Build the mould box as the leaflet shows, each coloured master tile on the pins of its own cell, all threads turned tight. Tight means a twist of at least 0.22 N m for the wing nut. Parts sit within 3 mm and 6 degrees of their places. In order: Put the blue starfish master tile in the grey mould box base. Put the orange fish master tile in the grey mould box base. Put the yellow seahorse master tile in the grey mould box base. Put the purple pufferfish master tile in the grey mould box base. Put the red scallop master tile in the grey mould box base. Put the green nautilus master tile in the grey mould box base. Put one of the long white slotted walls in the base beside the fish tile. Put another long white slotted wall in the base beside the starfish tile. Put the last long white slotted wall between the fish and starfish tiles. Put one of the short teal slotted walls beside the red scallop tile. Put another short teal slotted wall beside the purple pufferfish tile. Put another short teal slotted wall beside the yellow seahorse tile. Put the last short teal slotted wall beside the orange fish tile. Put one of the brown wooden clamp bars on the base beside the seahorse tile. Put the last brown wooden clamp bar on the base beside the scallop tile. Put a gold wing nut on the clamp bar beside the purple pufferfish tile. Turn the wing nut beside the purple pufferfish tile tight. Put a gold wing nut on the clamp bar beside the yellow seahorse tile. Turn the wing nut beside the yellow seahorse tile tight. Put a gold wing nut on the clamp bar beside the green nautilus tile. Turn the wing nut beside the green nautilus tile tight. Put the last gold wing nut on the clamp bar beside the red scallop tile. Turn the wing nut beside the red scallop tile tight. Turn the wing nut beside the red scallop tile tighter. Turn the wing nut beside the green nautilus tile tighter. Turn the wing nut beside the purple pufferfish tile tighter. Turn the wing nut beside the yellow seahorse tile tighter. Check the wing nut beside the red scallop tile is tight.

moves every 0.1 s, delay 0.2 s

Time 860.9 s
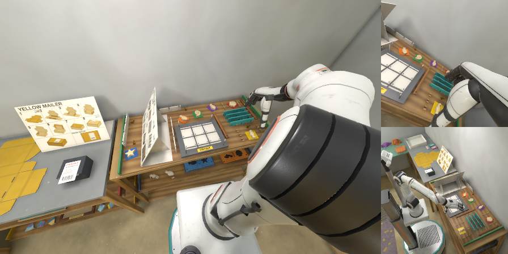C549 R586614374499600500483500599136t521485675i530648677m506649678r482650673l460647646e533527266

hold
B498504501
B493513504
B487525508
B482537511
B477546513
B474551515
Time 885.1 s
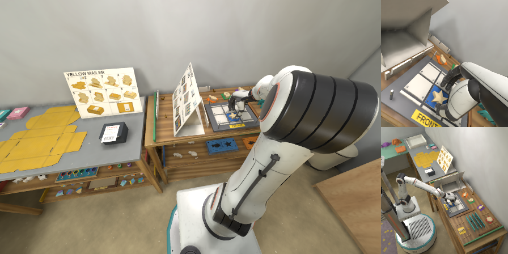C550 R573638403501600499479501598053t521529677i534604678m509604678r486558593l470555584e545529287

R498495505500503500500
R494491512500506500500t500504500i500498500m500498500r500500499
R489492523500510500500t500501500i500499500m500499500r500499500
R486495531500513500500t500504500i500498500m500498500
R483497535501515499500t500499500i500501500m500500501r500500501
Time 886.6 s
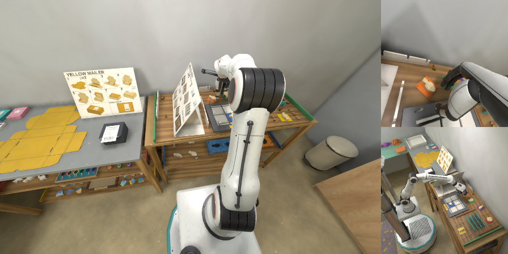C550 R552635448500600498546502589051t521530677i534603678m509603678r486557594l470555584e539540316

R494510514501506499500
R497507505
R499503501
hold
hold
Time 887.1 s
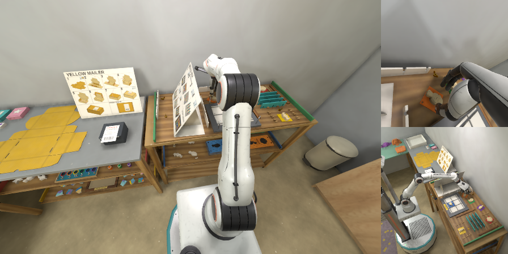C550 R547639458500600499559501581051t521530677i534603678m509603678r486557594l470555584e535549329

hold
hold
R501499499
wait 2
R500506498
R499513498
R499518499
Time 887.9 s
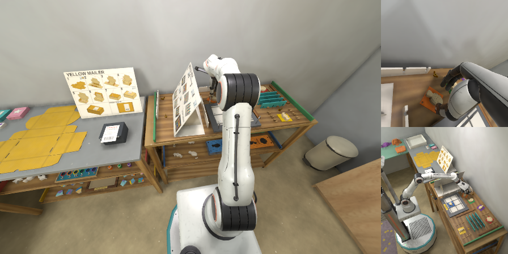C550 R548640458501600499558500581051t521530677i534603678m509603678r486557594l470555584e535549329

R500518499
R500515499
R500512499500501501500
R500505499
hold
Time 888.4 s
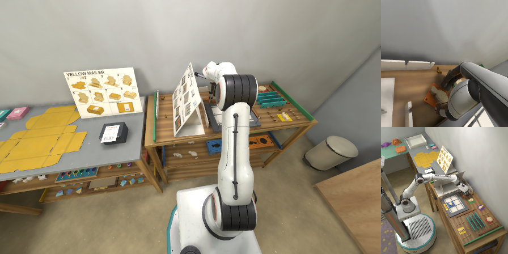C550 R547649458500600499559501581051t521530677i534603678m509603678r486557594l470555584e535551331

hold
hold
Rt500503500i500498500m500497500
Rt500505500i500495500m500495500
Rm500495500
Rt500504500i500495500m500495500
